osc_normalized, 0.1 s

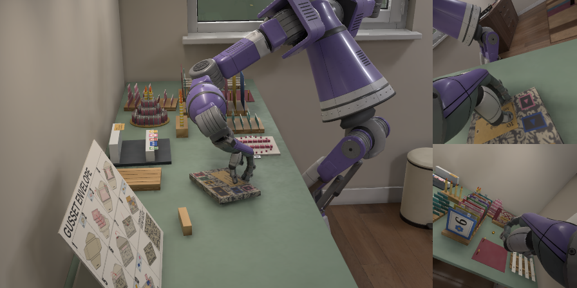R 395 -279 283, 2 14 -99, 81 58 10, 0, tips 33 78 94, 29 110 121, 5 40 64, -10 38 59. L 0 559 35, 2 2 -100, 24 97 2, 24, tips 14 -28 124, 24 -66 125, 6 -67 125, -10 -40 66. Base. Camera -805 1774 730, 55 -75 -37, -81 -59 -1

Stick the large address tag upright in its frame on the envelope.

[0.000, 0.000, 0.000, 0.000, 0.000, 0.000, 1.00, 0.000, 0.000, 0.000, 0.000, 0.000, 0.000, 0.000, 0.000, 0.000, 0.000, 0.000, 0.000, 0.000, 0.000, 0.000, -0.017, 0.006, 0.003, 0.51, 0.000, 0.000, 0.000, 0.000, 0.000, 0.000, 0.000, 0.000, 0.000, 0.000, 0.000, 0.000, 0.000, 0.000, 0.000]
